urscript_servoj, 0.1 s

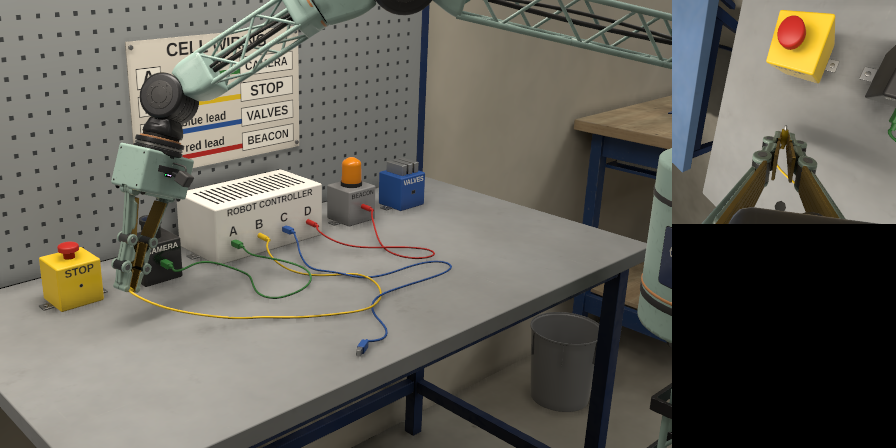R joints 41 72 51 26 47 21, 946 -663 90, 38 10 -92, -90 -18 -39, 11. Torso joints 281. Base. Camera 1589 652 711, -62 -71 -34, -75 66 0
servoj([0.7225, 1.2546, 0.8881, 0.4550, 0.8186, 0.3592])
rq_move(239)
set_torso([0.281])
set_base([0.000, 0.000, 0.0000])

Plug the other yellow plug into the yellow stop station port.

servoj([0.7382, 1.2865, 0.8651, 0.5419, 0.7160, 0.3925])
rq_move(255)
set_base([0.000, 0.000, -0.0003])
